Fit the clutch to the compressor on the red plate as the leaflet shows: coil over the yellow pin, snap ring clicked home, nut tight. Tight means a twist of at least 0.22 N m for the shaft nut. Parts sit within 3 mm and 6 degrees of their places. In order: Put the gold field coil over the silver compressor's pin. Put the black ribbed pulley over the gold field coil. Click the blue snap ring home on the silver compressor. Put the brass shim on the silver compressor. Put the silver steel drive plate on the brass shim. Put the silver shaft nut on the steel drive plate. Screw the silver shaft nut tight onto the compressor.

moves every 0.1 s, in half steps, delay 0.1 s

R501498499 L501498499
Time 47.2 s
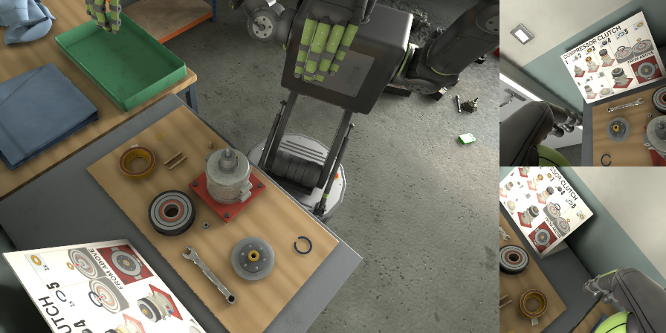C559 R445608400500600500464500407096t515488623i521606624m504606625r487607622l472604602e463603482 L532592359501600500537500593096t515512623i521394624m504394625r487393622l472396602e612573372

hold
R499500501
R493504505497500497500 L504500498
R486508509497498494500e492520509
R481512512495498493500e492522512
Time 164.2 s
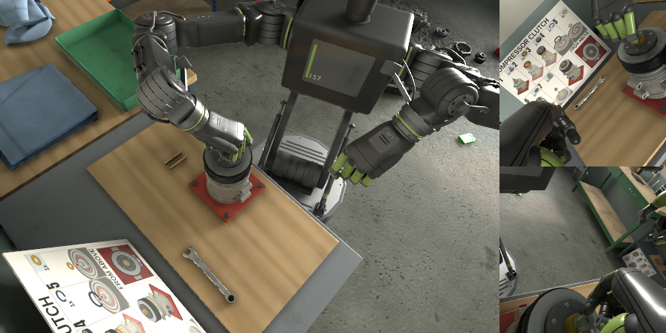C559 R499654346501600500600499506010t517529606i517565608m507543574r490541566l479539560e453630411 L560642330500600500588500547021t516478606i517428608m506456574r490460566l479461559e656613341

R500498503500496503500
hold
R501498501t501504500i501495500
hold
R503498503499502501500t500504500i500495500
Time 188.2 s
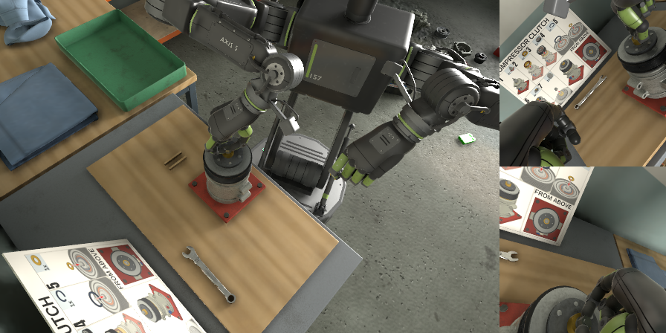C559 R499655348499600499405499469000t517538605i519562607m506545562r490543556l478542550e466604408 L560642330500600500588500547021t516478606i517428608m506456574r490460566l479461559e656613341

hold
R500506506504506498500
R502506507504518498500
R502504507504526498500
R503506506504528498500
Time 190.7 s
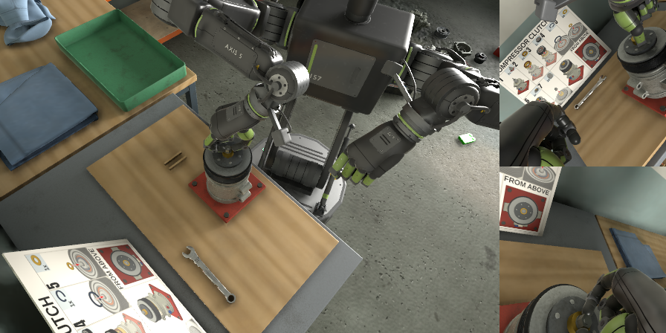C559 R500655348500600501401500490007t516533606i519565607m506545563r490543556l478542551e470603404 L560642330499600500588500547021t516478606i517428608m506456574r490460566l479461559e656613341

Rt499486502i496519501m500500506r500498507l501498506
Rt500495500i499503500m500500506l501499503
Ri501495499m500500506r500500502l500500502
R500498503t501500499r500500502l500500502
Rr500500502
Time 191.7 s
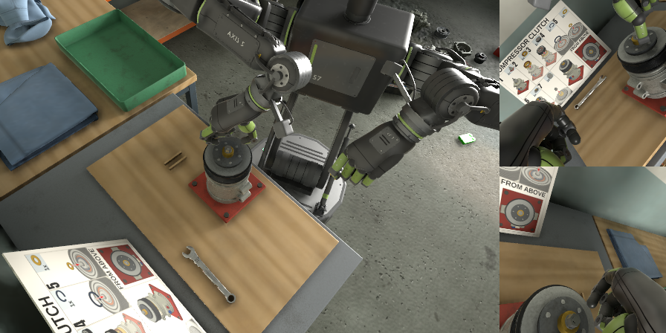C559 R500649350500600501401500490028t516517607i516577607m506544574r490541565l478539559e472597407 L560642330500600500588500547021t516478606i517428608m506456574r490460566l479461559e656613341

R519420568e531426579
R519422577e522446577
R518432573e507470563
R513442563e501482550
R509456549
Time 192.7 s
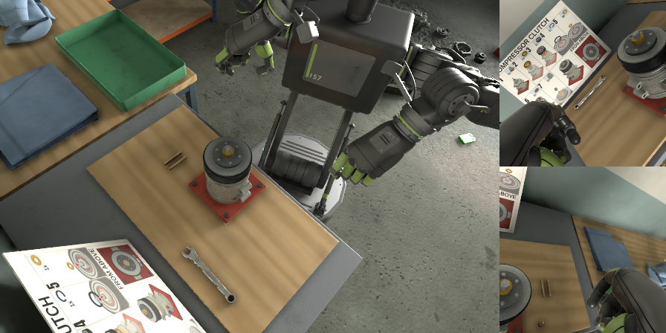C559 R506624375500600501400500490028t516517607i516577607m506544574r490540566l479539560e478579433 L560642330500600500588500547021t516478606i517428608m506456574r490460566l479461559e656613341

hold
hold
hold
hold
hold
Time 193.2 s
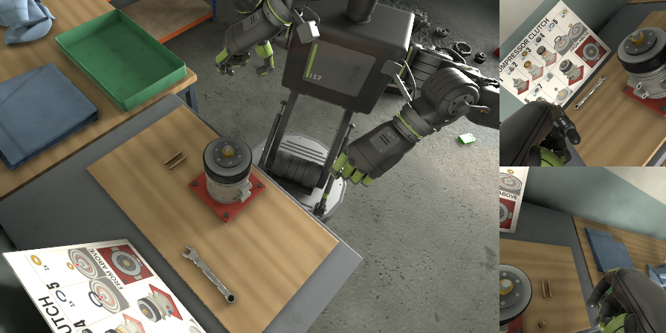C559 R506624375500600501401500489028t516517607i516577607m506544574r490540566l479539560e478579433 L560642330500600500588500547021t516478606i517428608m506456574r490460566l479461559e656613341

hold
hold
hold
hold
hold
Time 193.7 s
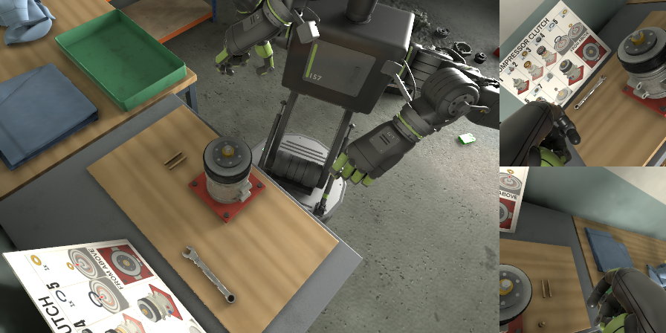C559 R506624375500600501401500489028t516517607i516577607m506544574r490540566l479539560e478579432 L560642330500600500588500547021t516478606i517428608m506456574r490460566l479461559e656613341

hold
hold
hold
hold
hold
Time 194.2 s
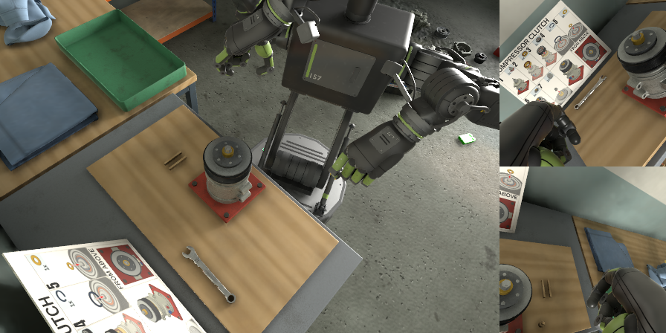C559 R506624374500600501401500489028t516517607i516577607m506544574r490540566l479539560e478579432 L560642330500600500588500547021t516478606i517428608m506456574r490460566l479461559e656613341

done
